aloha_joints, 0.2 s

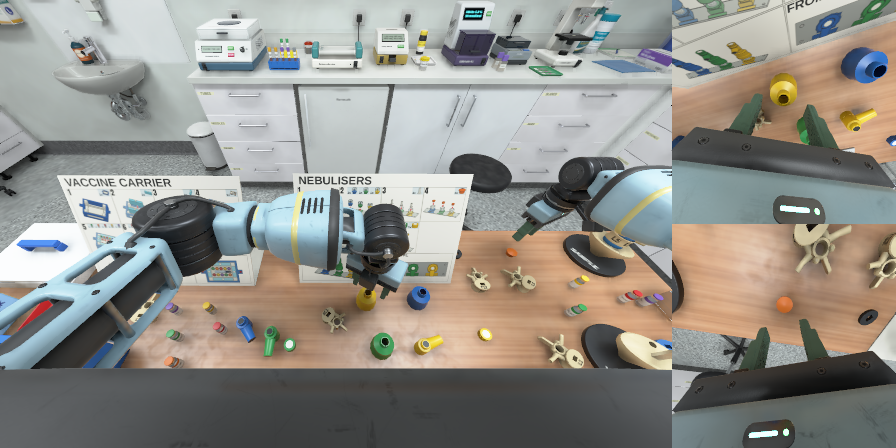R joints 92 56 -78 58 84 -80 -22, 553 -535 87, 0 1 -100, -40 92 1, 43. L joints 96 1 -93 92 -107 87 62, 392 -80 94, 0 0 -100, -50 -87 0, 59. Torso joints 444. Base. Head 0 50. Camera 169 0 592, 64 0 -77, 0 -100 0
[1.670, 0.018, -1.617, 1.600, -1.861, 1.526, 1.073, 0.53, 1.606, 0.978, -1.365, 1.006, 1.459, -1.393, -0.392, 0.39, 0.444, 0.000, 0.000, 0.000, 0.000, 0.879]

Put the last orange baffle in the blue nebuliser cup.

[1.670, 0.018, -1.617, 1.601, -1.861, 1.526, 1.074, 0.53, 1.554, 0.961, -1.358, 0.975, 1.455, -1.334, -0.398, 0.39, 0.444, 0.000, 0.000, 0.000, 0.000, 0.878]
